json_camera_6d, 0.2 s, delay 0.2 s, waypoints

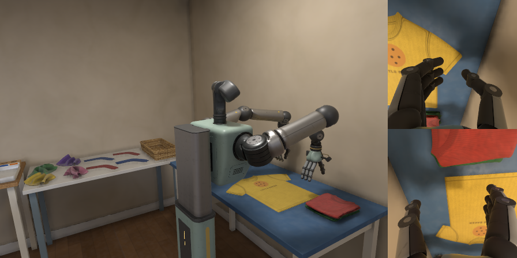R 692 262 1456, 5 98 20, -88 14 -46, 126, tips 0 -75 145, 23 74 147, 0 74 147, -23 74 147. L 616 199 1766, 5 98 20, 87 -14 47, 36, tips 0 28 145, 23 -26 146, 0 -26 146, -23 -26 146. Base. Camera 1559, -5 -98 -21
{"right": {"position": [0.692, 0.262, 1.456], "rotation": [0.480, 0.151, -0.864, -0.876, 0.139, -0.462], "gripper": 0.126, "thumb": [0.000, -0.075, 0.145], "index": [0.023, 0.074, 0.147], "middle": [0.000, 0.074, 0.147], "ring": [-0.023, 0.074, 0.147]}, "left": {"position": [0.616, 0.199, 1.766], "rotation": [-0.493, -0.154, 0.856, 0.869, -0.142, 0.474], "gripper": 0.036, "thumb": [0.000, 0.028, 0.145], "index": [0.023, -0.026, 0.146], "middle": [0.000, -0.026, 0.146], "ring": [-0.023, -0.026, 0.146]}, "base": [0.000, 0.000, 0.000]}

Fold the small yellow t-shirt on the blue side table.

{"right": {"position": [0.692, 0.263, 1.456], "rotation": [0.481, 0.153, -0.863, -0.875, 0.139, -0.463], "gripper": 0.126, "thumb": [0.000, -0.075, 0.145], "index": [0.023, 0.074, 0.147], "middle": [0.000, 0.074, 0.147], "ring": [-0.023, 0.074, 0.147]}, "left": {"position": [0.616, 0.200, 1.766], "rotation": [-0.486, -0.154, 0.861, 0.873, -0.141, 0.467], "gripper": 0.037, "thumb": [0.000, 0.028, 0.145], "index": [0.023, -0.027, 0.147], "middle": [0.000, -0.027, 0.147], "ring": [-0.023, -0.027, 0.147]}, "base": [0.000, 0.000, 0.000]}
